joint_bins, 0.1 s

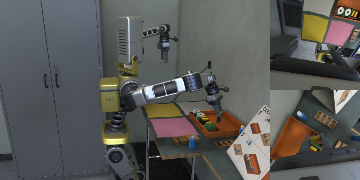R joints 112 24 -113 86 -91 83 -78, 547 -157 147, 28 -25 -93, -68 -73 -1, 36. L joints -6 136 43 101 -37 104 -141, 310 258 388, 0 0 -100, 0 -100 0, 110. Torso joints 437. Base. Camera -30 -1273 674, 8 95 -31, 100 -9 -1

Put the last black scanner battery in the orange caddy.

127 121 128 122 131 133 141 69 128 128 128 128 128 128 128 255 128 128 128 128
